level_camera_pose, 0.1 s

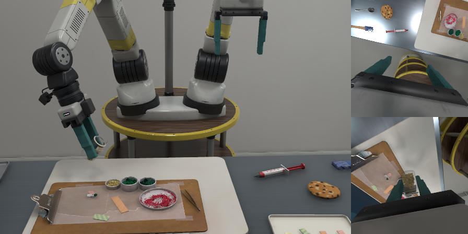R -216 480 983, 35 94 -4, 12 0 99, 40. L 180 239 1135, 0 100 0, -100 0 -6, 110. Camera 581, 0 36 93, 100 0 0
R446620496535594496512500599040 L545560534500600500400500494110

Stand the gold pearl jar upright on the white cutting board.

R447620500549587495512499599001
